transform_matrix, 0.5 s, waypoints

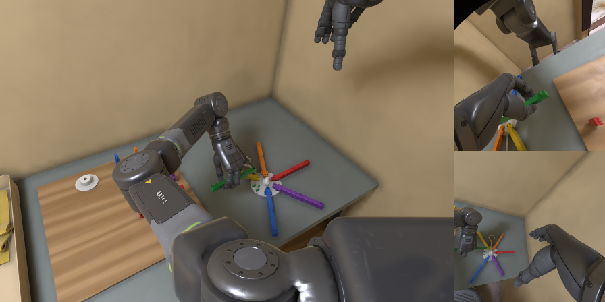R 436 44 505, -1 0 -100, 100 0 -1, 96, tips 15 -12 123, 21 106 124, 4 106 125, -13 107 122, -28 104 102. L 444 234 95, -4 6 -100, 79 61 0, 10, tips 15 -35 124, 23 -60 125, 7 -60 125, -10 -42 56, -22 -41 51. Base. Camera -97 260 741, 72 -4 -69, -2 -100 4
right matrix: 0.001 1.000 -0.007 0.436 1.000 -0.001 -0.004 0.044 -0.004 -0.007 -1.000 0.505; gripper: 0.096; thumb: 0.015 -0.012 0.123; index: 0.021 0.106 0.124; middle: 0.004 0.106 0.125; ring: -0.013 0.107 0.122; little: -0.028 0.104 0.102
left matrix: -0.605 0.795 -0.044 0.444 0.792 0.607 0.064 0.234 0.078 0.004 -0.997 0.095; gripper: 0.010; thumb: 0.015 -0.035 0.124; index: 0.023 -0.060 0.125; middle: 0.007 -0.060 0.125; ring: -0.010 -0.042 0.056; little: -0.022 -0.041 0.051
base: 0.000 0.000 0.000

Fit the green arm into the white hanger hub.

right matrix: 0.000 1.000 -0.003 0.435 1.000 0.000 -0.001 0.045 -0.001 -0.003 -1.000 0.505
left matrix: -0.527 0.849 -0.041 0.441 0.846 0.529 0.067 0.216 0.079 0.001 -0.997 0.050; gripper: 0.000; thumb: 0.016 -0.044 0.122; index: 0.023 -0.055 0.123; middle: 0.006 -0.057 0.123; ring: -0.010 -0.041 0.056; little: -0.021 -0.041 0.052
